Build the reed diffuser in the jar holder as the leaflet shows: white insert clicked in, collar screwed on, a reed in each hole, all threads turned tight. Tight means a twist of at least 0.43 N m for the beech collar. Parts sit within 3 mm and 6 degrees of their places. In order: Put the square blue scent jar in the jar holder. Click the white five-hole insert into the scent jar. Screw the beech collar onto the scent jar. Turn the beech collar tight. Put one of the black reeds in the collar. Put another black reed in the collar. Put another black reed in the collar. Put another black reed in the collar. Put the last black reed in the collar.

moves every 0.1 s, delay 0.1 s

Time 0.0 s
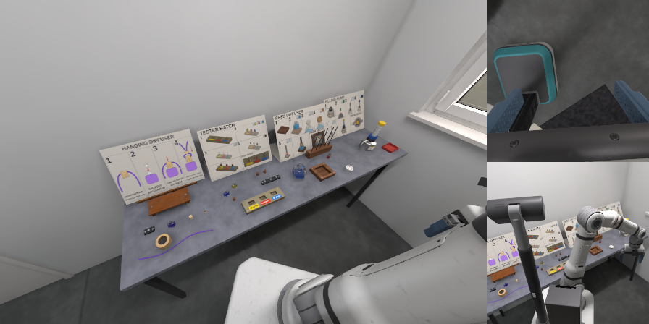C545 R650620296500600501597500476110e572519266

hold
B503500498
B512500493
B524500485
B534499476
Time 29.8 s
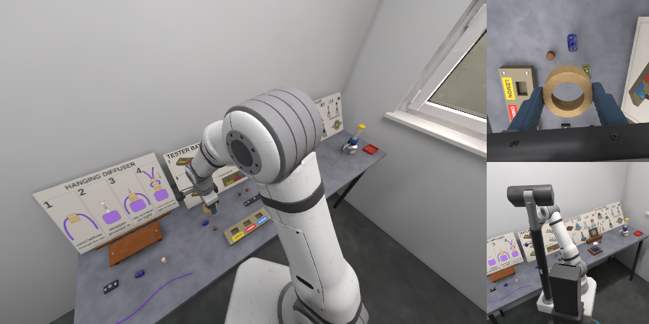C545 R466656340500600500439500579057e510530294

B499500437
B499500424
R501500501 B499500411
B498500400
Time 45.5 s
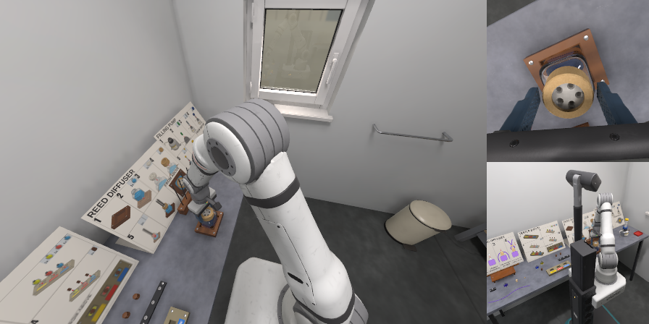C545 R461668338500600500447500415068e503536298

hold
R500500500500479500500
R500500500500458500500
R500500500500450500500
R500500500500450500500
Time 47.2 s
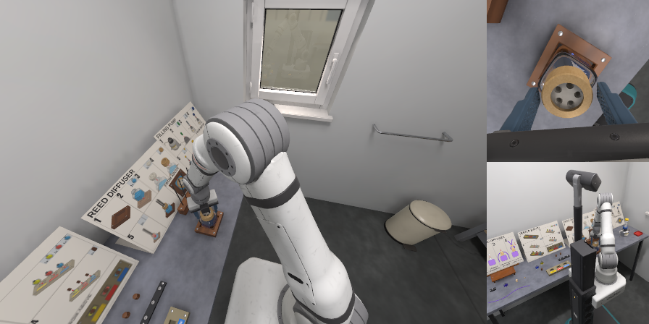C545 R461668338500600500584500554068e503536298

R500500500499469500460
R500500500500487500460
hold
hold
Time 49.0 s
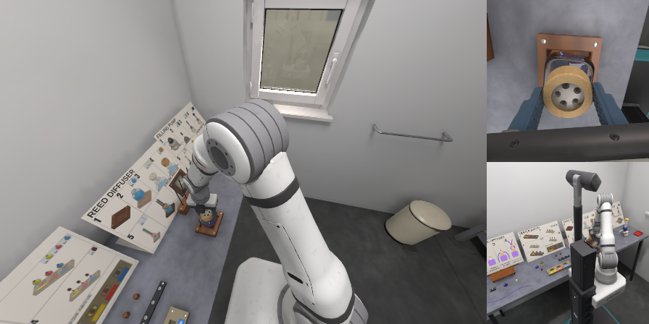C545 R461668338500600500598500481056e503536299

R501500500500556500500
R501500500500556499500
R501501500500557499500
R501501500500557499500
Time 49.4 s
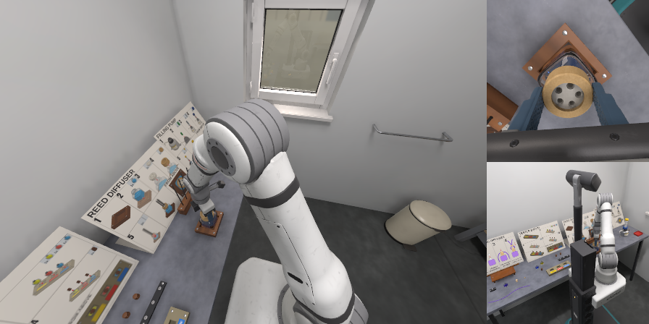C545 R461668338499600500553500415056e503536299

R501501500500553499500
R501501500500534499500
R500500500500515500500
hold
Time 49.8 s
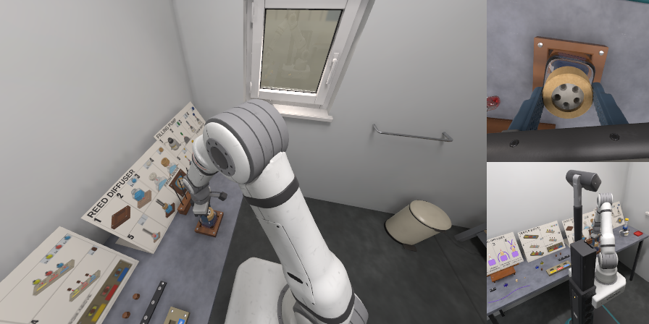C545 R461668338500600500497500400056e503536299

hold
R500500500500498500500
R500500500500495500514
R500500500500495500500
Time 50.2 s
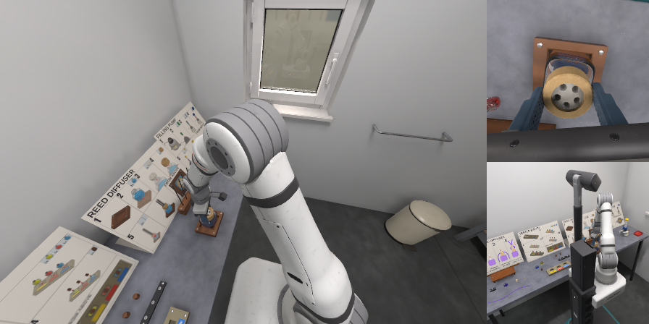C545 R461668338500600500500500400056e503536299

hold
hold
hold
hold
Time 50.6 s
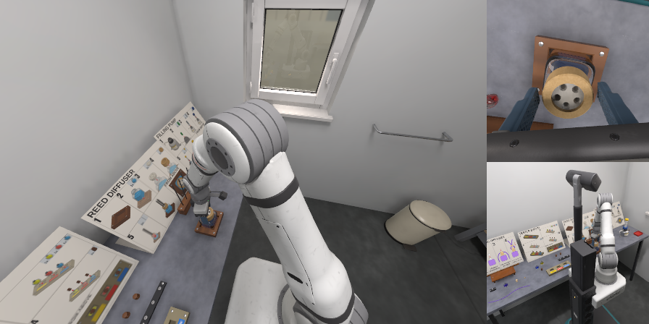C545 R461668338500600500502500400070e503536299

R500488500500498500500
R500475500500496500500
R499461501500493500500
R497453502500491500500
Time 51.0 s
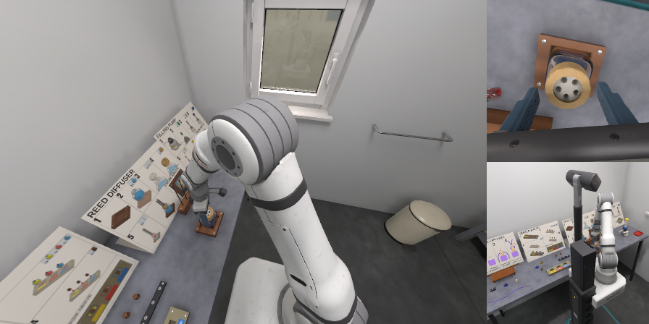C545 R461661338500600500506500400070e505534297

R492450505500490500500
R486451507500489500460
R477457512500488500460
R468465517500488500460
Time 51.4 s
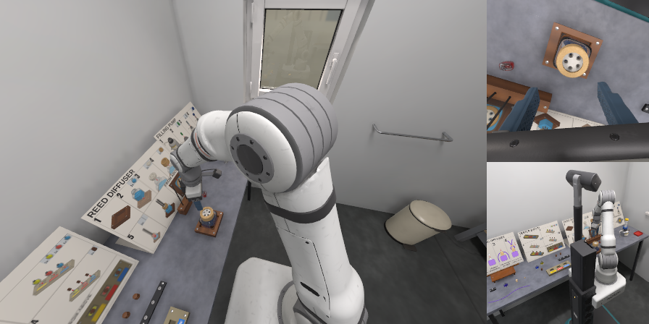C545 R456640341499600500521500402070e512528289

R460479521500489499500
R455491524500490500463
R454499525500490500500
R457503523500491500500
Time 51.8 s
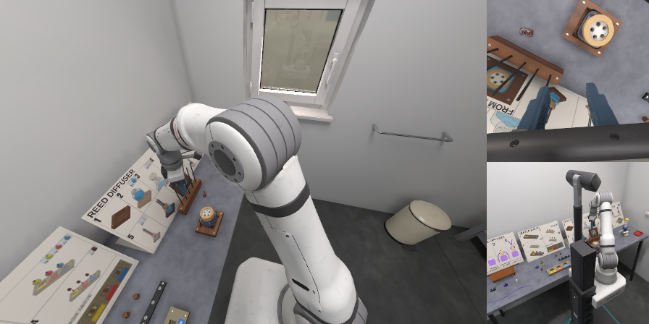C545 R440632349500600500537500407038e505532293

R466506517500493500500
R477508511500495501500
R490506506500497501500
hold
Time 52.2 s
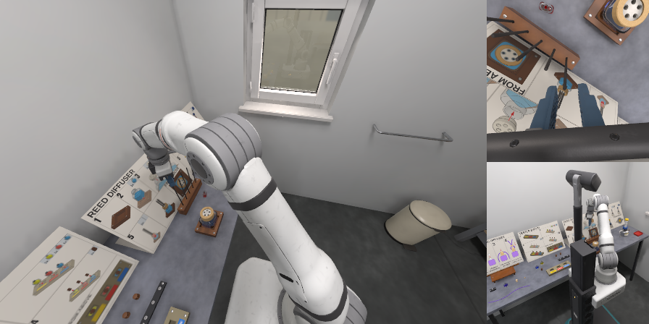C545 R427635356500600499546499411024e493543301

R500500500
hold
R499501500
R495507499500500499500
R492513497500500498500
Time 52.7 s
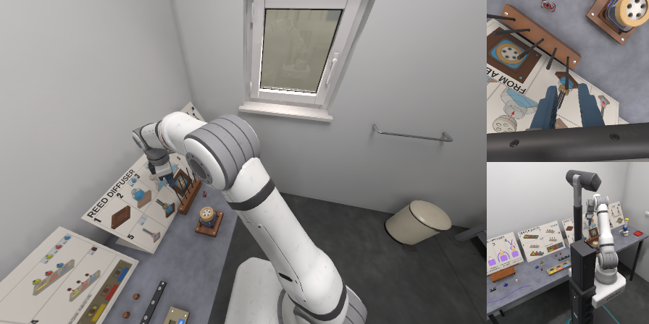C545 R426635356500600500546500411024e492544301

R493516498500500498500
R498514499500500499476
R501510500
R500505500
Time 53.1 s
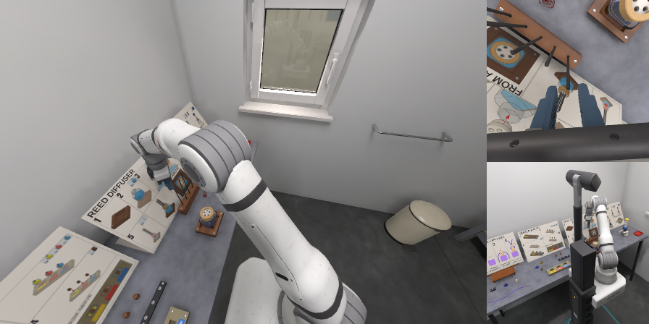C545 R424642355502600499546498411022e490547302

R500502500
hold
hold
hold
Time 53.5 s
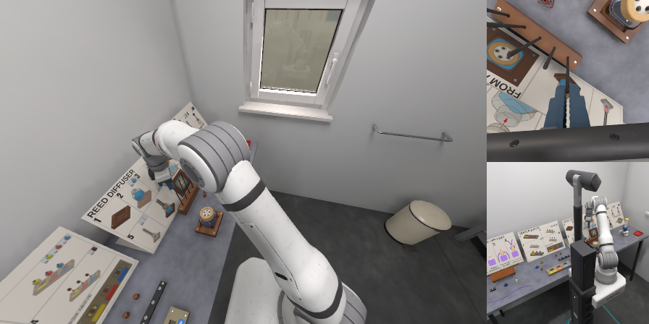C545 R424642355502600499546499411004e490547302

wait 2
R500489500
R500476500
R501462499
R504457498
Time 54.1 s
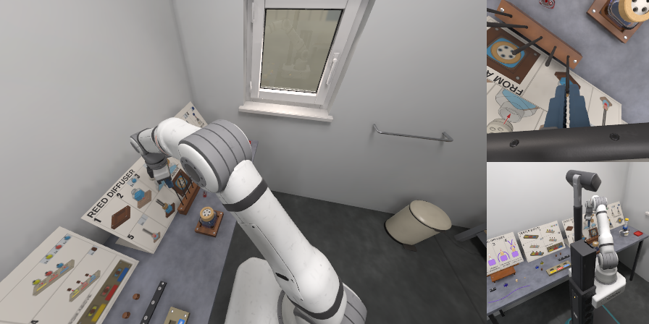C545 R424638355502600499546499411004e491546301

R517459493500500501500
R531466488
R540471484500500501500
R542475484
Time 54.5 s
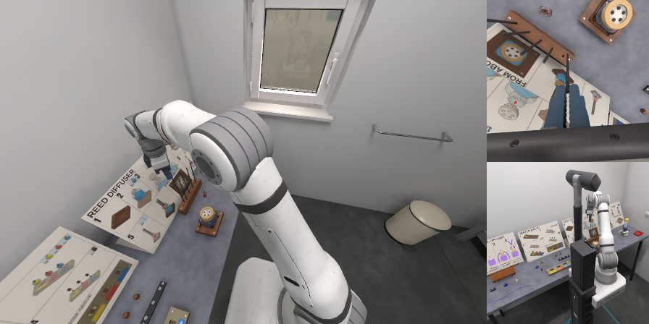C545 R431621353501600500546500411004e499536296

R542478483499500500500
R543481482499500501500
R544487482
R543494482
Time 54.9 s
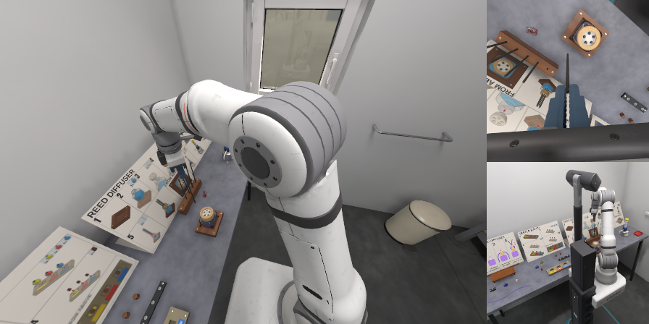C545 R449612346499600500546500411004e515525286

R533501485500500500500
R522506490
R511505495
hold
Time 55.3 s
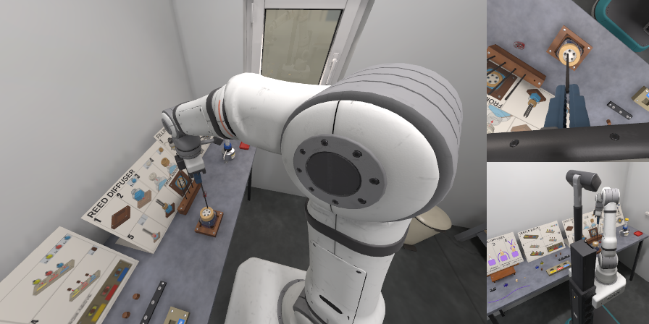C545 R464612339498600500546501411004e526520278

R500500500
hold
R499501500
R498507500
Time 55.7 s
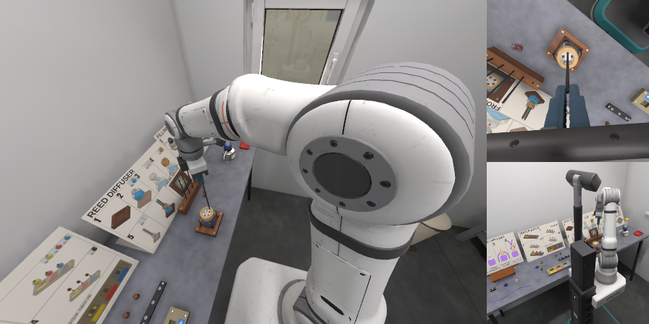C545 R464612339499600500546500411004e526520278

R497514499
R498517499
R499516500
R500519500
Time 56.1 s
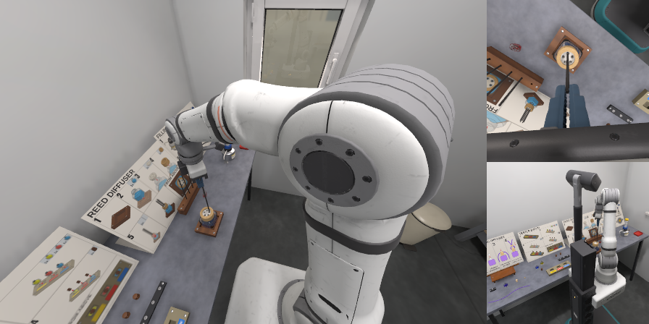C545 R463617339499600499546500411004e524521279

R500526500
R499536500
R499541499500500501500
R500538499
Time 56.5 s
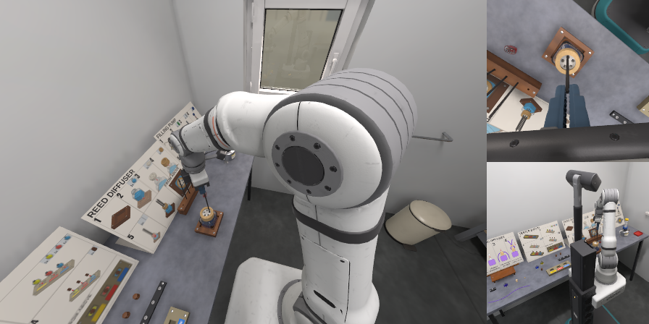C545 R463628339499600499546500411004e520522283

R500529500
R500515500
hold
hold
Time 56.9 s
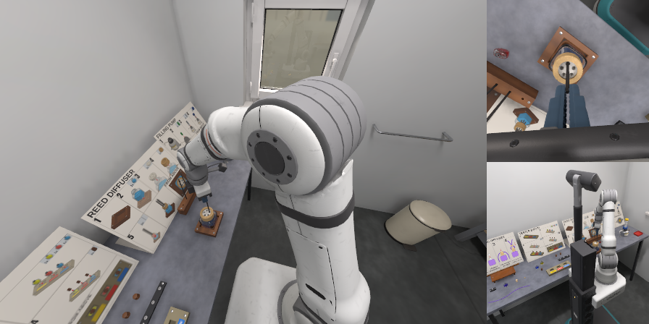C545 R463640339498600499546500411004e516525287

hold
R500501500500500500510
R500501500500500500509
hold
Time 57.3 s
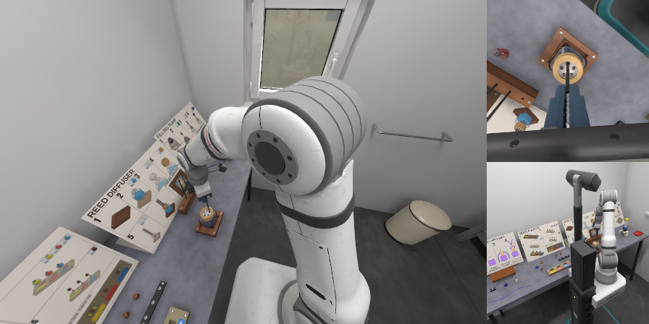C545 R463640339498600500546501411005e516525287

R500500500
R500497500
R500488500
R498479502500500499511
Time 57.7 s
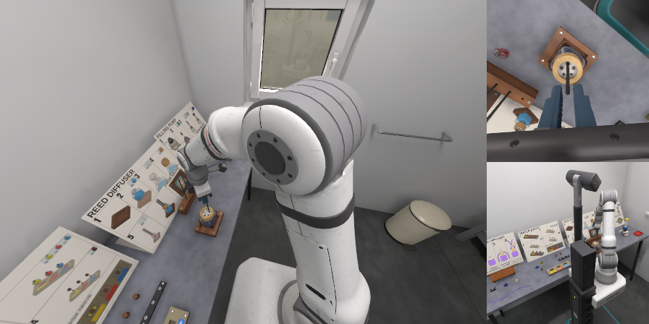C545 R463639339498600499546500411013e517525286

R488475509
R476479518
R466489526
R462498530
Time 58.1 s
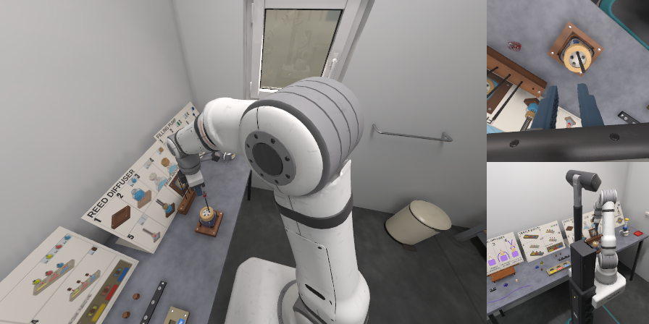C545 R456630344499600499546500411024e516525287

R460503530
R460505530
R461505530501500500500
R463505528
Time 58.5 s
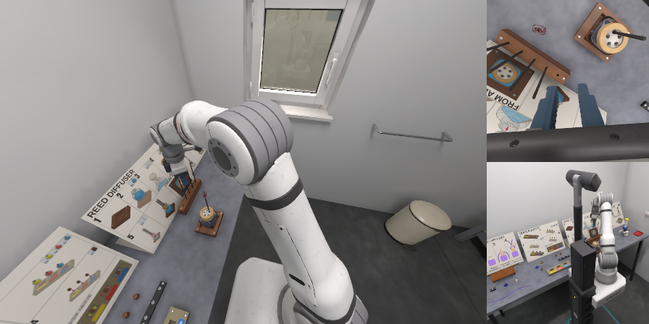C545 R439632357499600499546500411024e504535297

R472507521
R482509513
R492506506
hold
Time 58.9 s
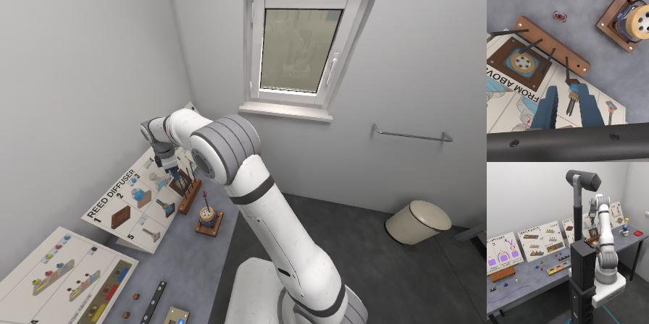C545 R429635364500600499546500411024e494545305

R500500500500500500500
hold
hold
R500508498501500501500
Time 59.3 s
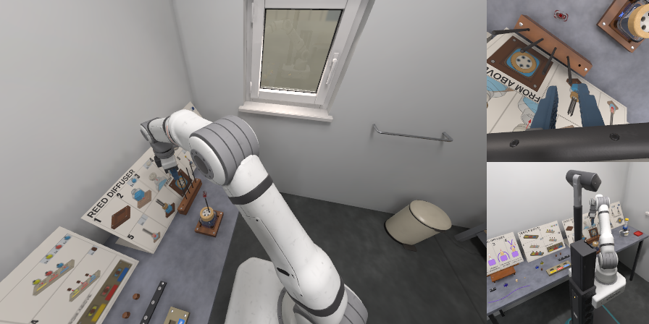C545 R428635365500600499546500411024e494546305

R500515496501500503500
R499517497
R500514499500500501476
R500510499
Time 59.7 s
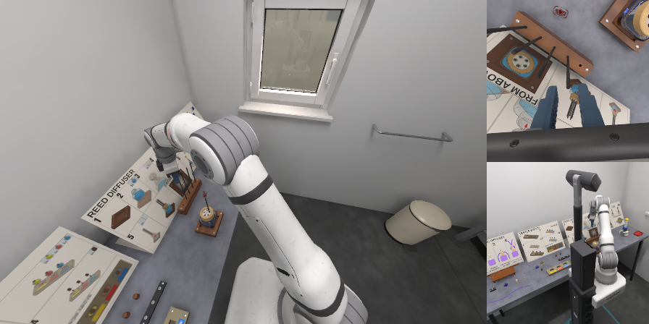C545 R428640364497600500546502411024e493546305

R500505500
hold
hold
hold
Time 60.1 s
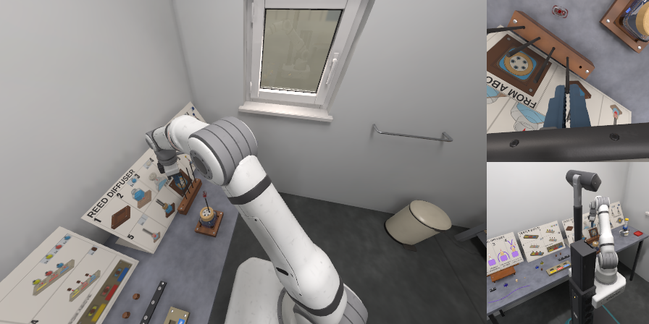C545 R428643364497600500546502411004e493547306

hold
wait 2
R500488500
R501476499
R503463498
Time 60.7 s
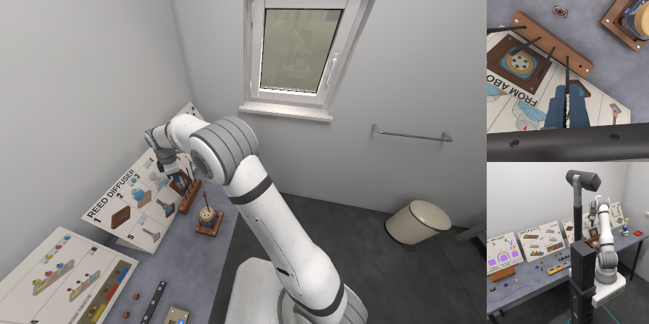C545 R428638364497600500546502411004e494545305

R506457495
R516459487
R527466478500500499500
R533471472
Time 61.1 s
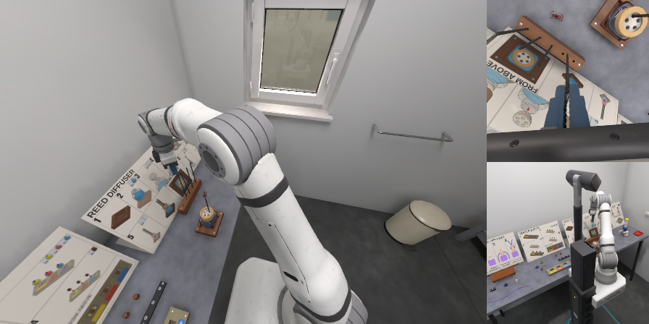C545 R433623360497600501546502411004e499539300

R534475470500500499500
R536478469
R537481469
R537487468500500499500
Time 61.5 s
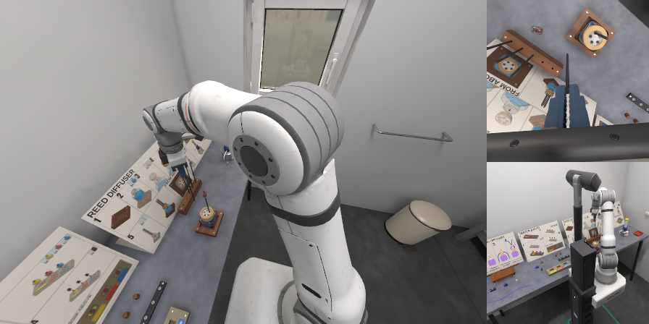C545 R448613347497600501546502411004e513527288

R536494469
R528501476
R519505484
R509506492499500499500
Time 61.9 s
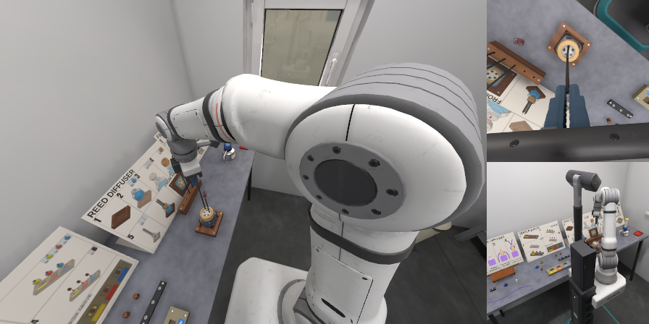C545 R461611336498600502546502411004e525520277

hold
hold
hold
R499507500
R498514499
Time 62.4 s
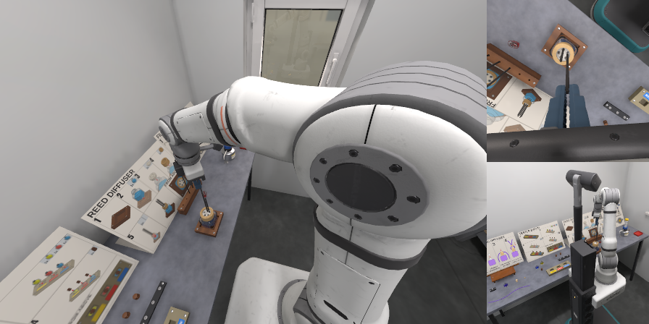C545 R463612335499600501546501411004e527519275

R498517499
R499516499
R500520499
R500526500
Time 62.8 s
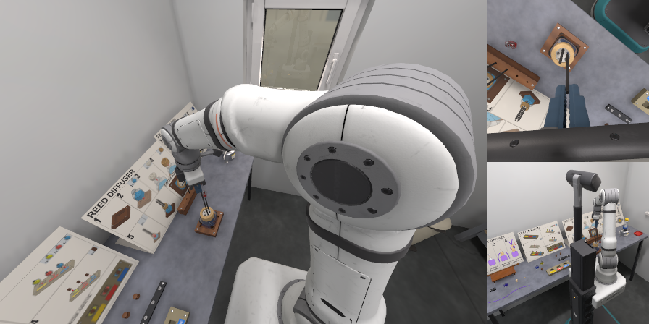C545 R462618334499600501546501411004e525520277

R500535501
R500541501
R500538500
R500529500
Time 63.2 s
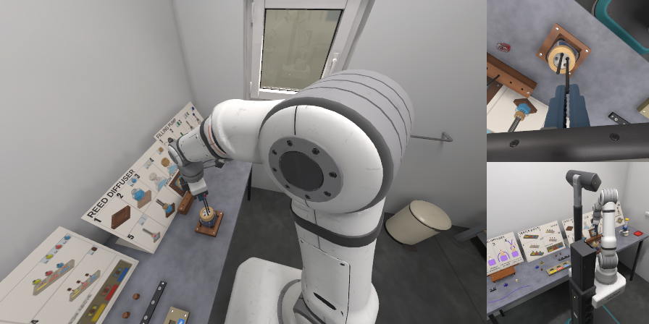C545 R462633335499600501546501411004e519523282

R500515500
R500505500
hold
hold
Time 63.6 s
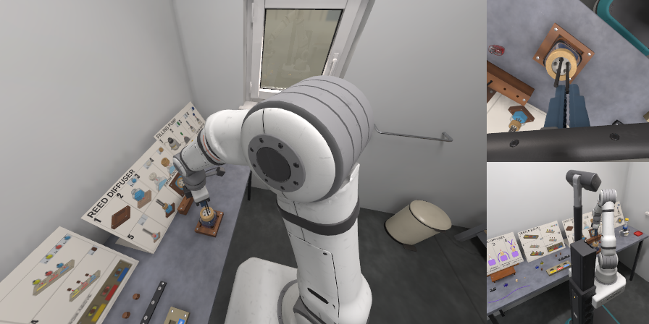C545 R462641335499600501546502411004e516524285

R500500500500500500510
R500500500500500500509
hold
hold
R500497500
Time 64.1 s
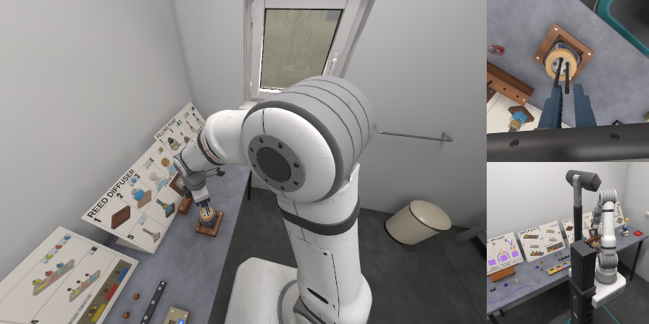C545 R462641335499600501546502411013e516524285

R500487500500502500500
R497476503500505500511
R487474516500508500500
R476480530500510500500
